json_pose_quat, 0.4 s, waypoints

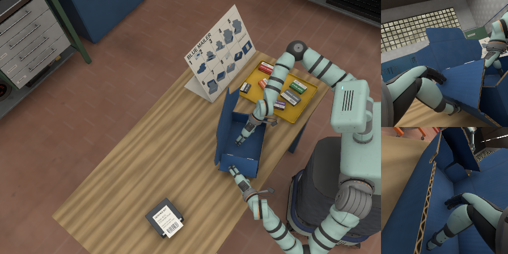R 555 -39 12, 17 -7 -98, 52 86 2, 81, tips 9 -9 103, 17 89 104, 3 85 105. L 548 169 81, 26 -68 -68, -76 29 -58, 61, tips 14 -3 104, 18 -76 105, 3 -77 105. Base. Camera 497 679 1423, 20 -45 -87, -96 -25 -10
{"right": {"position": [0.555, -0.039, 0.012], "rotation": [0.091, 0.268, 0.959, -0.013], "gripper": 0.081, "thumb": [0.009, -0.009, 0.103], "index": [0.017, 0.089, 0.104], "middle": [0.003, 0.085, 0.105]}, "left": {"position": [0.548, 0.169, 0.081], "rotation": [0.054, 0.446, -0.802, 0.393], "gripper": 0.061, "thumb": [0.014, -0.003, 0.104], "index": [0.018, -0.076, 0.105], "middle": [0.003, -0.077, 0.105]}, "base": [0.000, 0.000, 0.000]}

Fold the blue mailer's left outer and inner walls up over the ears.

{"right": {"position": [0.556, -0.041, 0.000], "rotation": [0.086, 0.268, 0.960, -0.013], "thumb": [0.013, -0.008, 0.104], "index": [0.018, 0.087, 0.105], "middle": [0.004, 0.090, 0.105]}, "left": {"position": [0.545, 0.143, 0.083], "rotation": [0.081, 0.331, -0.853, 0.396], "gripper": 0.060, "thumb": [0.016, -0.004, 0.105], "index": [0.018, -0.077, 0.105], "middle": [0.004, -0.076, 0.105]}}
